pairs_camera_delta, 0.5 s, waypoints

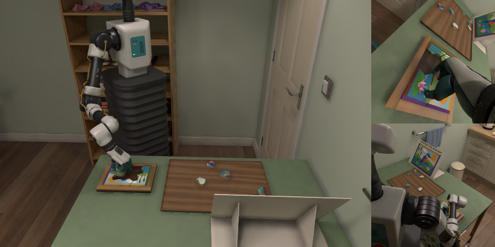R -309 225 1388, -16 85 50, 98 21 -4, 35, tips 15 12 125, 15 81 125, 6 43 74, -10 40 66, -21 39 59. Base. Camera 898, -1 -88 -48

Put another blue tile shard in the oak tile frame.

position x=+0 y=-16 z=-8 grip=+1 thumb thumb_x=+0 thumb_y=+0 thumb_z=+0 index index_x=+0 index_y=+0 index_z=+0 middle middle_x=-1 middle_y=+0 middle_z=+1 ring ring_x=+0 ring_y=+0 ring_z=+0 little little_x=+0 little_y=+0 little_z=+0 | base forward=+0 left=+0 turn_left=+0.0
